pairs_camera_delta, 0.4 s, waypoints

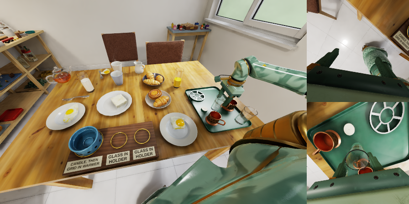R 404 -13 601, -1 68 73, -1 -73 68, 58. L -476 290 178, 0 69 73, 83 -40 38, 110. Base. Head -34 47. Camera 518, 0 -68 -73

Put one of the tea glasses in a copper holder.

R: position x=+11 y=-47 z=-48 rotation rx=+0.1 ry=+0.0 rz=+0.0 grip=-4 | L: position x=+0 y=+0 z=+0 | base forward=+0 left=+0 turn_left=+0.0
